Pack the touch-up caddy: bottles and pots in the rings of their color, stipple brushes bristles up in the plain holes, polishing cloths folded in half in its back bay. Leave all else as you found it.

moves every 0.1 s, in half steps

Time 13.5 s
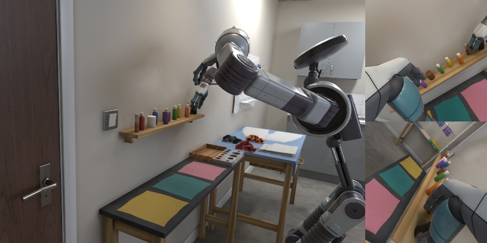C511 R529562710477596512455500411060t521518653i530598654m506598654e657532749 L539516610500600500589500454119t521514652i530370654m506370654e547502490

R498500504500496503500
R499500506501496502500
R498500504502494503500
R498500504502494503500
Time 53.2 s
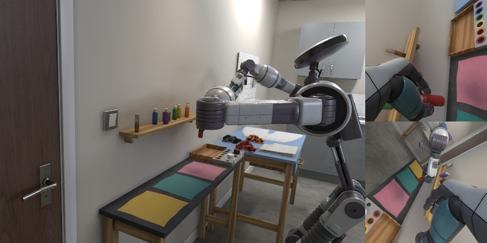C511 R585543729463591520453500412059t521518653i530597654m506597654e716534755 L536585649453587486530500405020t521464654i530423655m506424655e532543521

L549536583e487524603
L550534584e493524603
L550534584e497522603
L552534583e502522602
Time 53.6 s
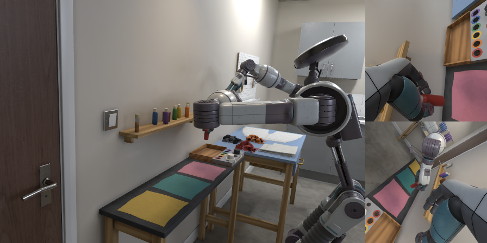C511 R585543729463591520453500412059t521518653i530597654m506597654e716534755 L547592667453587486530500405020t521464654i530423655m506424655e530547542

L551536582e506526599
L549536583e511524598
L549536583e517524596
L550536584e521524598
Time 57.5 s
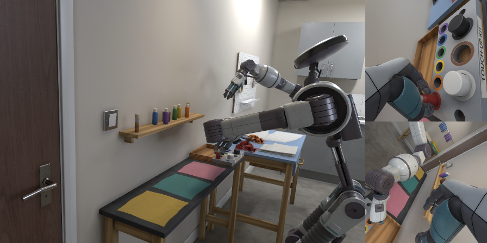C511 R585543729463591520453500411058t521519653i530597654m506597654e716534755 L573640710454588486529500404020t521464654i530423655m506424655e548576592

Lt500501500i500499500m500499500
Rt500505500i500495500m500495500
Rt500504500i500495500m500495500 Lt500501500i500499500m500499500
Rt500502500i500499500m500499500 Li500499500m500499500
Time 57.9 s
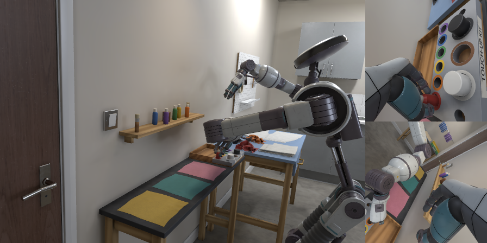C511 R585543729463591520453500411044t522526653i530590654m506591654e716534755 L573640710454588486529500404023t521466654i530421655m506423655e548576592

Rt500506499i500496500m500498500 Lt500503500i500497500m500497500
Rt500499500i499500500m500501500 Lt500506500i500493500m500492500
Rt500503500i500497500m500498500 Lt500506500i500492500m500491500
Rt500498500i500500501 Lt500503500m500493500
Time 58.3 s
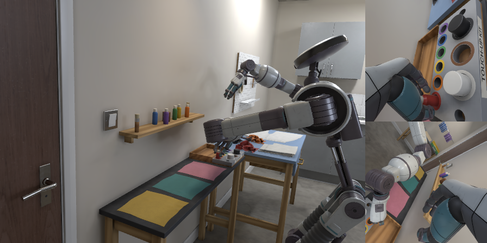C511 R585543729463591520453500411041t522528653i530588654m506590654e716534755 L573640710454588486529500404035t521471654i530415655m506416655e548576592

Ri501500500
Ri500501500
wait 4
Li500501500
hold
hold
L500492500e497490500
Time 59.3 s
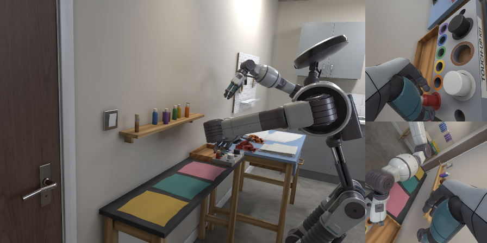C511 R585543729463591520453500411041t522527653i530588655m506588654e716534755 L573640710454588486529500404038t521472654i530413655m506413655e548576592

L500482500e496484501
L500466500e493480500
L500456500e490478500
L499446498e490472500
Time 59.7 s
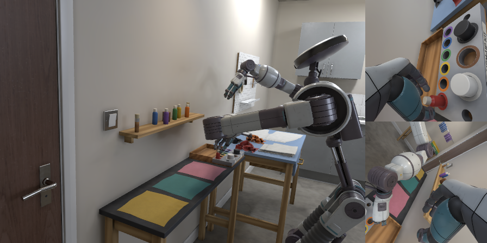C511 R585543729463591520453500411041t522527653i530588655m506588654e716534755 L573633709454588486529500404038t521472654i530413655m506413655e547572592

L497440495e488468497
L492438486502502499500e482466486
L485444472
L475448459500504500500
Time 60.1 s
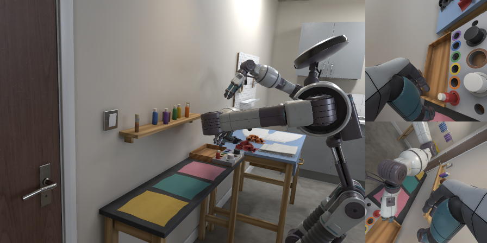C511 R585543729463591520453500411041t522527653i530588655m506588654e716534755 L570621706454588488528501404038t521472654i530413655m506413655e543566589

L471458445499506498500
L464462432499508498500e466472421
L458460424499508498500e465466410
L455458419499508498500e469466402
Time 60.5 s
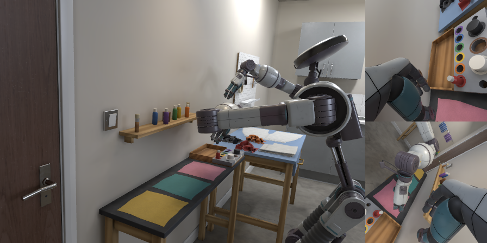C511 R585543729462591520454500411041t522527653i530588655m506588654e716534755 L563612692454588490522501402038t521472654i530413655m506413655e536560574

L455458416499508498500e473468397
L455456416500508497500e478470393
L455458416499508496500e482468392
L455458416498508497500e488466393
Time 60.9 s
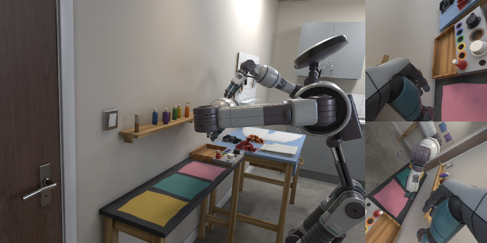C511 R585543729462591520454500411041t522527653i530588655m506588654e716534755 L553603675455589493516501401038t521472654i530413655m506413655e531554551

L455456416499508498500e494466391
L455458416499508498500e500468390
L454456418499508498500e507466389
R495500493 L454458418499508496500e513466390
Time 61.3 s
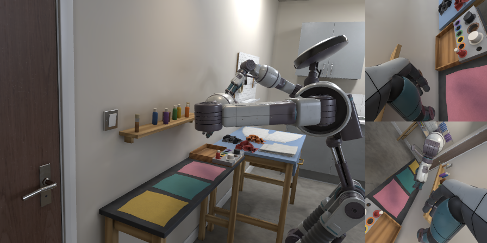C511 R585542729462591520453500411041t522527653i530588655m506588654e716534755 L544594658455589496510500400038t521472654i530413655m506413655e531547529

R490500485 L455456416500508497500e519468393
R483502473 L455460416499508498500e523472395
R475496461502498499500 L454456418499508498500e529470396
R466500448500498497500 L454458418499508496500e533472398
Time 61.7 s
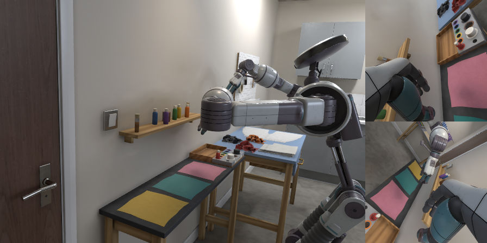C511 R581542723463591520454501411041t522527653i530588655m506588654e712534755 L535586641456590498504500400038t521472654i530413655m506413655e535541506

R456500438499498498500 L455458416500508497500e538474402
R449500428499498498500 L455460416499508498500e541478407
R445498419 L454456418499508498500e544478410
R444498415499498498500e418490499 L454456418499508496500e547480418
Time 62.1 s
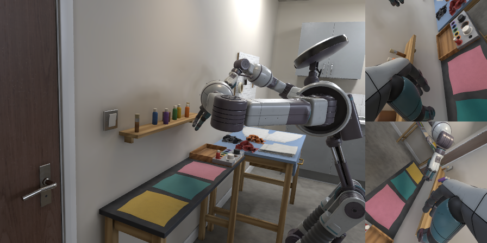C511 R570543708464591519455501411041t522527653i530588655m506588654e698533756 L525577624457590501497500400038t521472654i530413655m506413655e544536486

R444502415499496498500e416492496 L455460416499508496500
R444494417e415488492 L452454416499508498500
R444502417499498498500e410494488 L455460416499508498500
R444496417e412490484 L454454418499508498500
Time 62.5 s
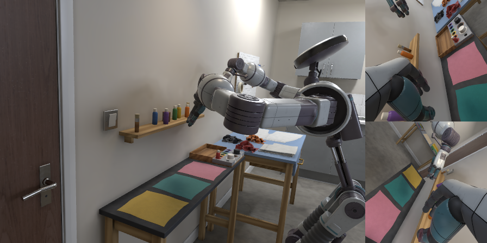C511 R558542690465592518457501410041t522527653i530588655m506588654e680531755 L516568607458591504491500400038t521472654i530413655m506413655e553533470

R445500416499496498500e413490481 L456460418500508497500
R445498416e413490478 L455458416500508497500
R444500417e413490474 L455460416499508498500
R444498417498498501500e415490470 L454458418499508498500
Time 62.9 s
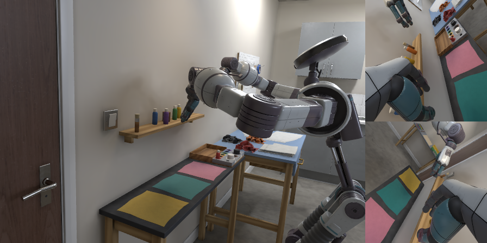C511 R546542673466592517458501409041t522527653i530588655m506588654e661529751 L507559589460591506485500401038t521472654i530413655m506413655e562532460

R444496417498496501500e413486464 L454456418499508498500
R444500417499496498500e413488461 L451460417499508498500
R445500416e417488459 L448464419499508498500
R445500416500498500500e419488455 L441468421499508498500
